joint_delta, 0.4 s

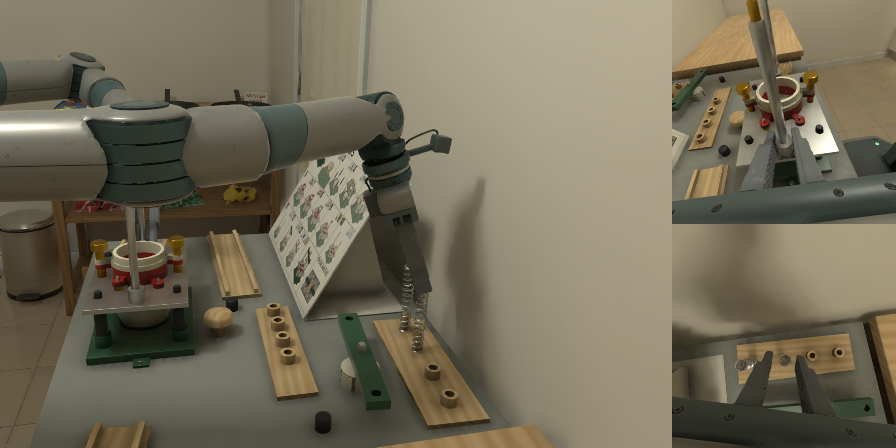R joints 92 13 -92 46 -103 78 -128, 885 -174 937, 33 -10 -94, -29 -96 0, 35. L joints 89 61 -106 127 120 -29 129, 461 94 916, -1 -83 -56, -100 1 -1, 24. Torso joints 645. Base. Camera 536 -932 1326, 25 90 -35, 97 -25 4

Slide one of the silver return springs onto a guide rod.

R483502495504492482508500 L500500497501494502503490 B500500500
